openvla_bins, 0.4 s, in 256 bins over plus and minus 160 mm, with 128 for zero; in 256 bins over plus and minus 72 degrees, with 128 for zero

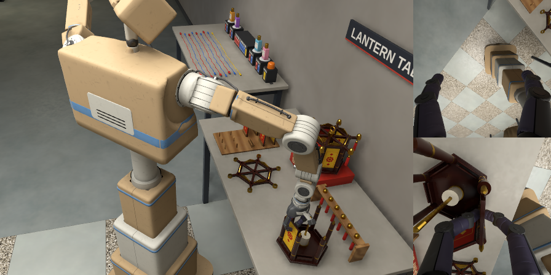R 335 353 1298, -4 79 61, -93 20 -31, 0, tips 0 -9 145, 0 7 146. L -296 -374 1534, -3 79 62, 85 35 -41, 126, tips 0 75 146, 0 -74 147. Base. Camera 1231, 2 -79 -62

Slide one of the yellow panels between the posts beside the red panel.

128 134 133 128 128 128 0 128 128 128 128 128 128 128 128 128 128 128 128 255 128 128 128 128 128 128 128 128 128
